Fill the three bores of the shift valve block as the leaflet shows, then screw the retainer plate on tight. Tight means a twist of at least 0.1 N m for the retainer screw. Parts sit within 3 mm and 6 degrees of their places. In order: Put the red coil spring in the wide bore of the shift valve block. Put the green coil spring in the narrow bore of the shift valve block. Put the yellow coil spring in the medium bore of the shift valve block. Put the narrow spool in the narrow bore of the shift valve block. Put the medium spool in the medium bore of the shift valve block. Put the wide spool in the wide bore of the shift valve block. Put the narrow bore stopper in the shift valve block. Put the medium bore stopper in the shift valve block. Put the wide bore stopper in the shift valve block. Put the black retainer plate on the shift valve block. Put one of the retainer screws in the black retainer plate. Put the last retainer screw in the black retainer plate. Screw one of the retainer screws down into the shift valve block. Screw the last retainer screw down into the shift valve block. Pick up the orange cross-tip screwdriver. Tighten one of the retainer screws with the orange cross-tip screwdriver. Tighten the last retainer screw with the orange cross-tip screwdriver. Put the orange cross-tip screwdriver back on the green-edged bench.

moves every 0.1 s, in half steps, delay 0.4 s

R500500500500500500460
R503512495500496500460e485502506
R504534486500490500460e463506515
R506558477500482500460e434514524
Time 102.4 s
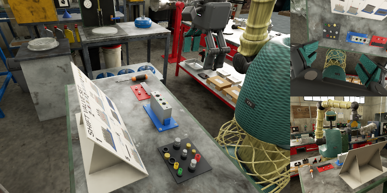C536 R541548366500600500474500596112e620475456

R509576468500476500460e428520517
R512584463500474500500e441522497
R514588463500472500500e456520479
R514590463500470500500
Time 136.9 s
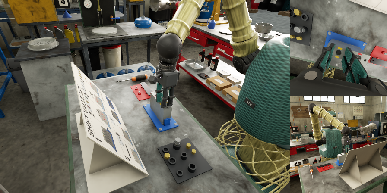C536 R522607395500600500461500592032e583488478

R528524396e490516417
R528532402e490520422
R525536409498502501500e492522423
R520540425
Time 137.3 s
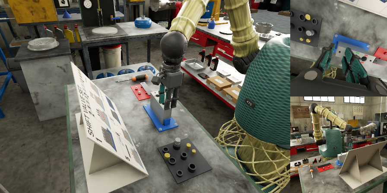C536 R526604382500600500460500592032e584487466

R514538450
R507530475
hold
hold
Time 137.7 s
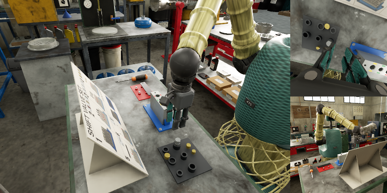C536 R532611361500600500461500592032e583492449

hold
hold
R500514500
R500526500
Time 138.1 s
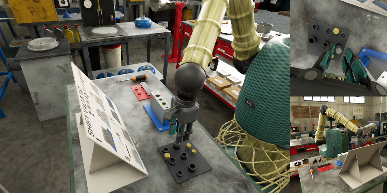C536 R533616356500600500461500592032e582494445

R500530500
R500524500
R502514499
hold
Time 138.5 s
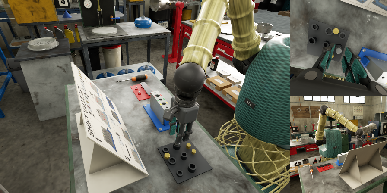C536 R533618356500600500461500592032e581495445

hold
hold
R500500500500500500481
hold
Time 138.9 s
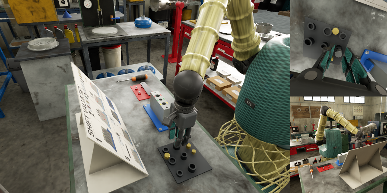C536 R533622356500600500461500592032e580496443

hold
hold
hold
hold
R500486500500500500495
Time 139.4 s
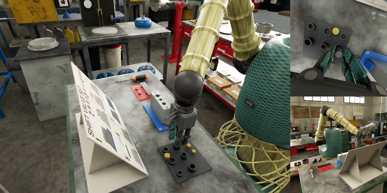C536 R533622356500600500461500592017e580496443

R502464499
R500440506
R495422520e515476544
R488420539e514476561
R482428559e512476569
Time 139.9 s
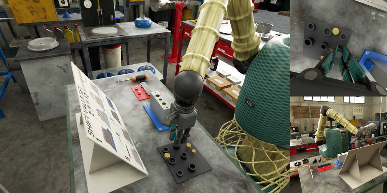C536 R533621356500600500461500592017e581494444

R476444576
R472456583
R472466589
R471472592
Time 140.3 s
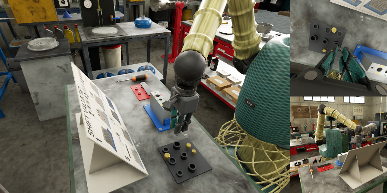C536 R531605362500600499461500592017e585489456

R471480594e502496579
R470484596
R471492594
R473498587
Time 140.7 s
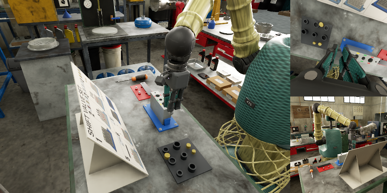C536 R525596380500600499461501592017e587486473

R478510567
R486522544e488508531
R492524523e488508516
Re495504504
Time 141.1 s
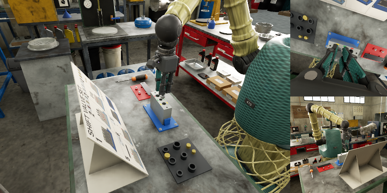C536 R519593401500600499461501592017e588486489

R502500499500498500500
hold
R500500500500500500500
R500506500
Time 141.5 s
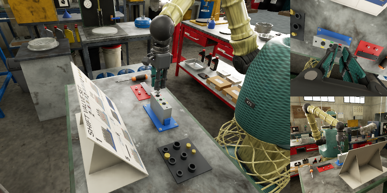C536 R516597409500600500461500592017e586487493

R502516499
R500522500
R500520500
R500518500
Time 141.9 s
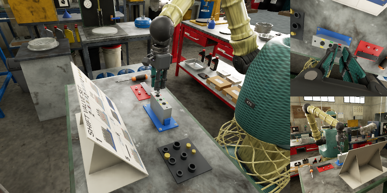C536 R516597409500600500461500592017e585487493

R502520499
R500524500
R500524500
R500518500
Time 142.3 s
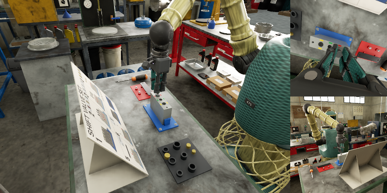C536 R516601409500600499461500592017e584488492

R502510499
hold
hold
R500498500
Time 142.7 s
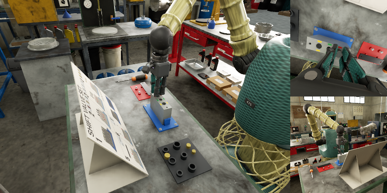C536 R516606409500600500461500592017e582489491

R500498500500500500515
R500498500500500500509
hold
hold
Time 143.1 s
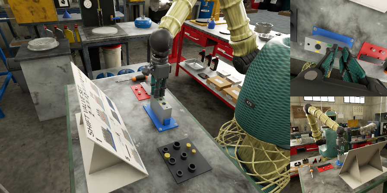C536 R516607409500600500461500592017e582489490

R506492492500504500500
R514478475500512500500
R528472452500520500500
R541480427500528500500
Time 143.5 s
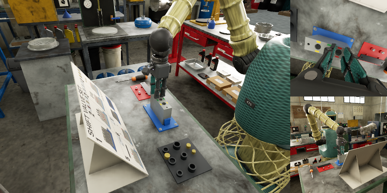C536 R516607409500600499461500592026e582489491

R549492413500532500500e532482418
R553500405500534500500e530486412
R553506405500534500500e532490409
R553510405500534500500
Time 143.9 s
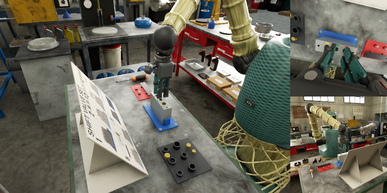C536 R522603400500600499474501597026e588485482

R554512407500534500500
R552516408498534501500
R552522408498532499500
R551532410499532498500e513516425
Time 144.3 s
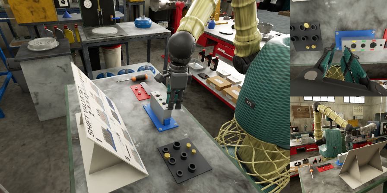C536 R533604379500600500500500600026e595483461

R545544418500532500500e481526449
R538554431498532501500e455532467
R529558450498528499500e456530471
R517552472498520499500e477522471
